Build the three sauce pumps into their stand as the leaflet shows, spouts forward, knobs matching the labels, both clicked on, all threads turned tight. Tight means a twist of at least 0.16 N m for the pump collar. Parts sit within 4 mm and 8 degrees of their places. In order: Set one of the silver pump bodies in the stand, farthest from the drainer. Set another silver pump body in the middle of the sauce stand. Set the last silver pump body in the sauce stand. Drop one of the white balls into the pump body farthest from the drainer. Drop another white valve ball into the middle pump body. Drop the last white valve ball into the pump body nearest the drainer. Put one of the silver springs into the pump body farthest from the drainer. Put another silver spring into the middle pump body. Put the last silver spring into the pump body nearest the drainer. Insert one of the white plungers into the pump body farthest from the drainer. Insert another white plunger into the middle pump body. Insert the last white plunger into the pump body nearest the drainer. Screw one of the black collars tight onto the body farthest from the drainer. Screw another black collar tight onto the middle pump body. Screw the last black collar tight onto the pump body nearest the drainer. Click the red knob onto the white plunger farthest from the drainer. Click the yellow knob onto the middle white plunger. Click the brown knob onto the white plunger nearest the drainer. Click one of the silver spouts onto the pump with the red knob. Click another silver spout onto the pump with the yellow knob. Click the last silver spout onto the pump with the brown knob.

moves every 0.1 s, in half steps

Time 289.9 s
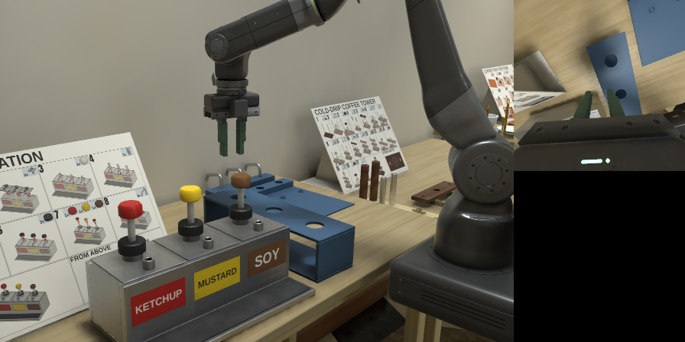C516 R482573541500600499588501548028e553468504

R489532601502488499500
R488532600501488502500
R488532600501488502500
R491534600501488502500
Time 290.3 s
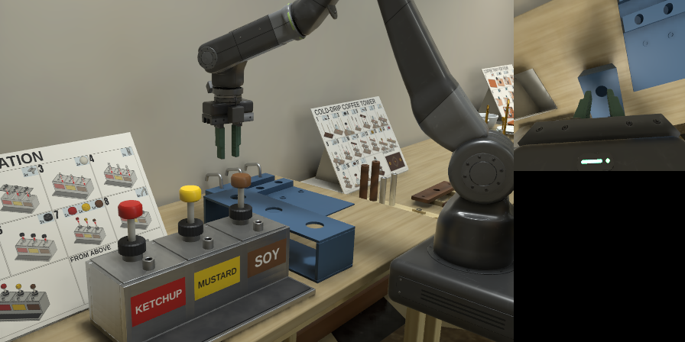C516 R479580563500600500583500556028e544475516

R491534600501488502500
R488534600500488500500
R487534598502488499500
R488534600503488500500
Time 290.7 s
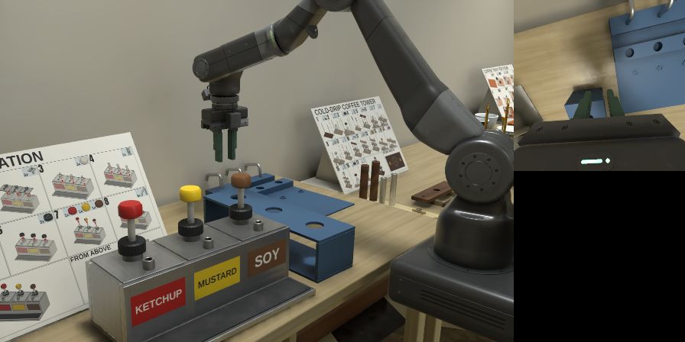C516 R476588585500600499577500563028e537486530

R490534598501488502500
R490536598501488502500
R488536597501490502500
R488534597500492500500
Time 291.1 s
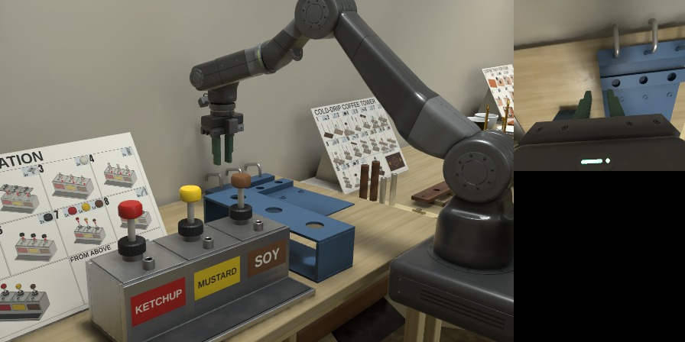C516 R474595604500600500572500569028e531500543

R489532591500494500500
R493526570
R497516545
R499506521
